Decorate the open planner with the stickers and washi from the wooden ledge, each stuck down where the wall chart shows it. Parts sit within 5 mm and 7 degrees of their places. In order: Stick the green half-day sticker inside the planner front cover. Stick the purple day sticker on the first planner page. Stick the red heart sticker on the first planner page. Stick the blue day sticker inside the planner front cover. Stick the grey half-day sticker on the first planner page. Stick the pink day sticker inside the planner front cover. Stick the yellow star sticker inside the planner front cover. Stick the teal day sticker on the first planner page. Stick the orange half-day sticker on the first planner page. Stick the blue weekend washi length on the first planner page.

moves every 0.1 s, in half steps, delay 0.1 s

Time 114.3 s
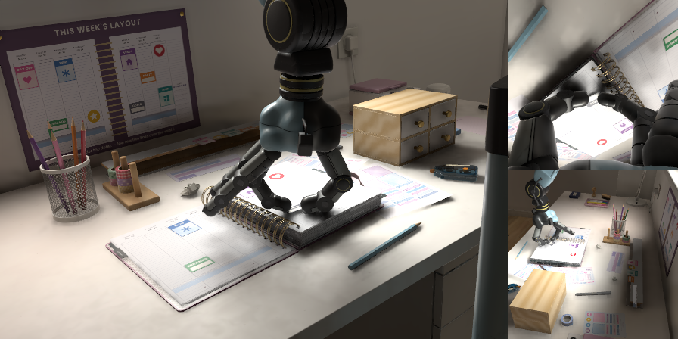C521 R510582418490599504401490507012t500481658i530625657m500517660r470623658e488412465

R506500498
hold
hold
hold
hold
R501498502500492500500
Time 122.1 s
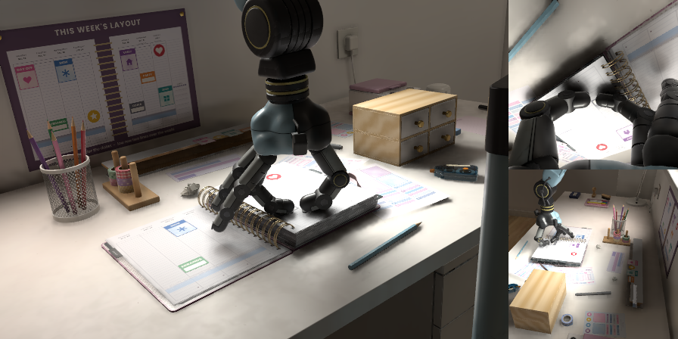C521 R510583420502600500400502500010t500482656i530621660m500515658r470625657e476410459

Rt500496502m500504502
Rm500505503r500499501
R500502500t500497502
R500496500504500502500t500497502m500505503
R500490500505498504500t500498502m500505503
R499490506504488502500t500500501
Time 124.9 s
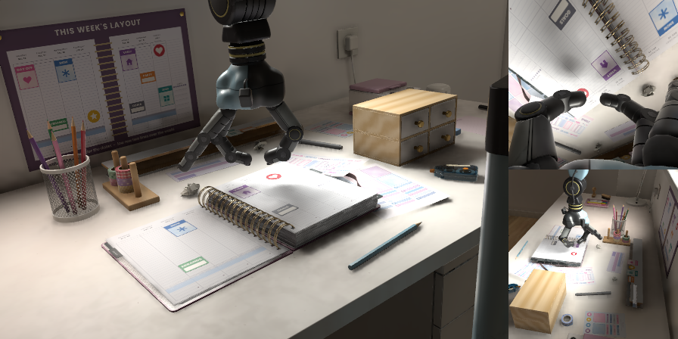C521 R493575461500600500403500523021t500476658i530625657m500521660r470625657e490390462

R454496603500538504500
R454498603503536505500
R454502603503536505500
R453504601502536503500
R455506600502536503500
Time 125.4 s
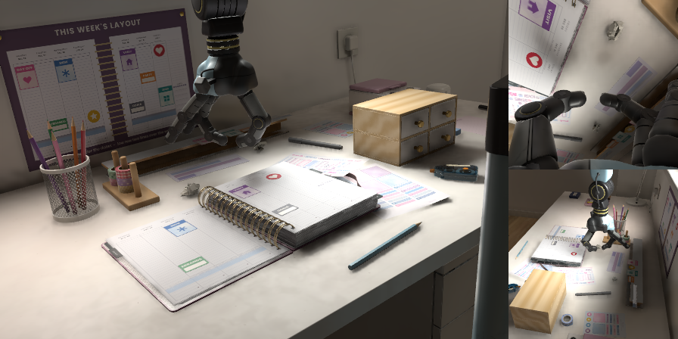C521 R480575489497600502416497555021t500476658i530625657m500521660r470625657e494393464

R455508600505536504500
R459510595505534504500
R463512583504530502500
R470512564504522502500
R478512543503512501500
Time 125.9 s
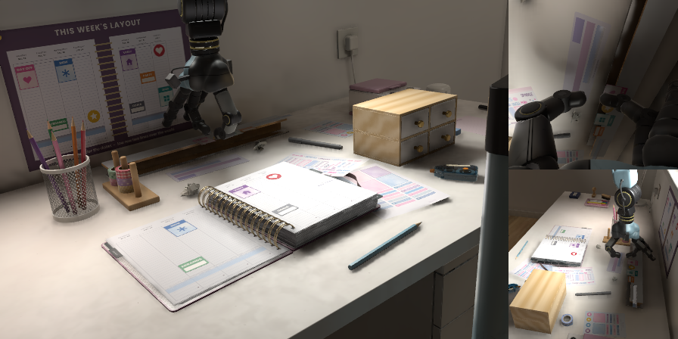C521 R470577510496600504434494575021t500476658i530625657m500521660r470625657e489403464

R489508524
hold
hold
R500498500501500502500
hold
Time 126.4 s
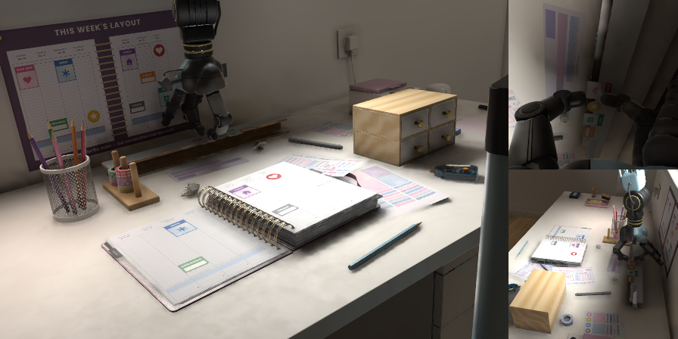C521 R468579514496600505437493577021t500476658i530625657m500521660r470625657e488405464

hold
hold
R500510500
R500520500
R500522500
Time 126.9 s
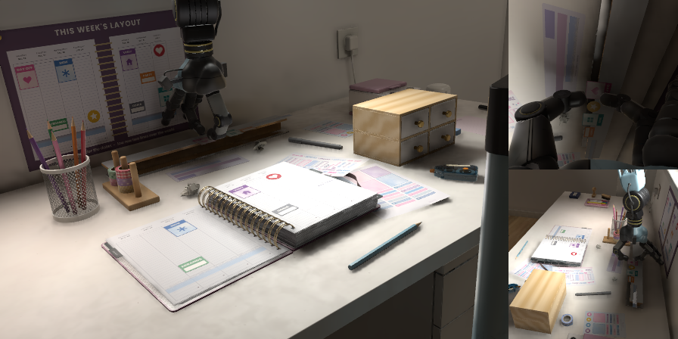C521 R468580515496600505437493577021t500476658i530625657m500521660r470625657e488407464

R500514500
hold
R502504499
Rm500500501
hold
Rt500503500
Rt500505500m500497501
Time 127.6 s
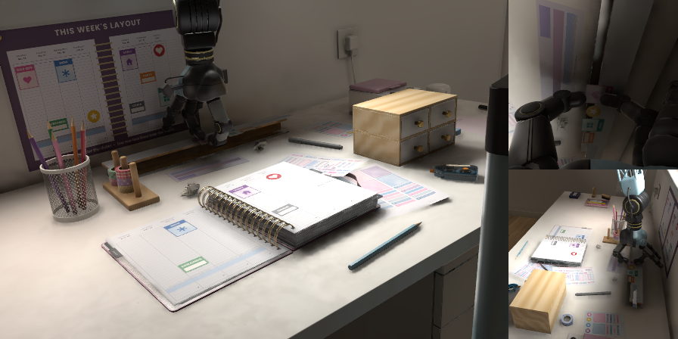C521 R468582515495600506437493577021t500476658i530625657m500521659r470625657e488408465

hold
Rt500504500m500496501
Rt500503500m500496501
R500502500t500499500m500501501
Rt500501499i500496503m500499500r500496503
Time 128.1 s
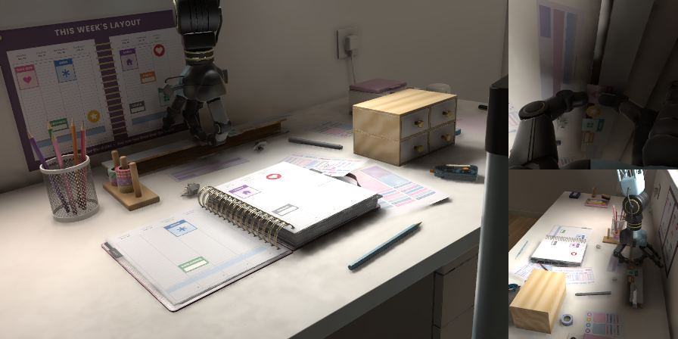C521 R468582515495600506437493577012t500481658i530625657m500517659r470625657e488408465

Ri500493506m500499500r500494505
Rt500502499i500493506r500493506
Ri500493505r500493506
Ri500493505r500492506
Ri500494504r500495503
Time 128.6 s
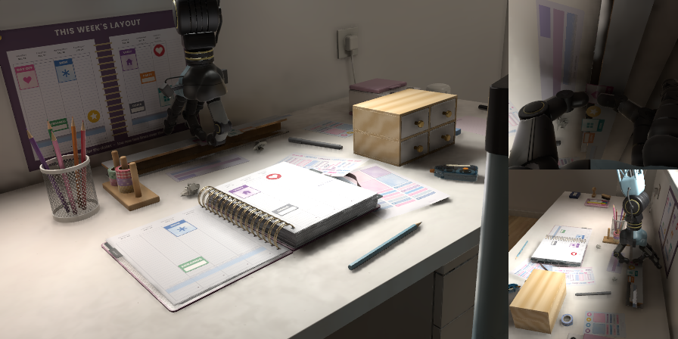C521 R468582515495600505437493577012t500481658i530615665m500516658r470615665e488409465

R498502501i500496503
R498500501498500497500r500498501
R498500501495500496500e479508492
R497500502494500494500m500499501e477508491
R497500502494500494500e485512495
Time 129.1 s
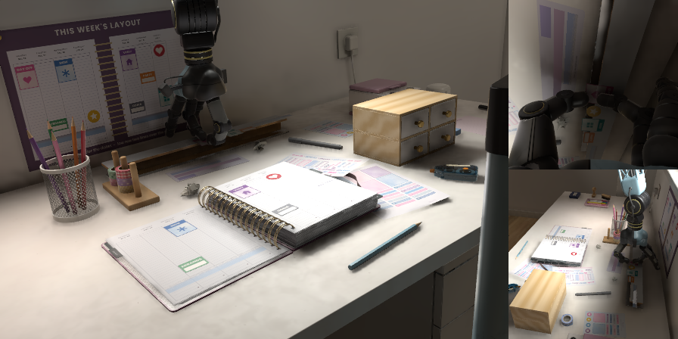C521 R468582515498600503437497578011t500481658i530611667m500515658r470611667e485410463

Rt500502499e488508496
R500502500497500499500t500502499
R501500497
R502496499t500502499m500499500
R500490500
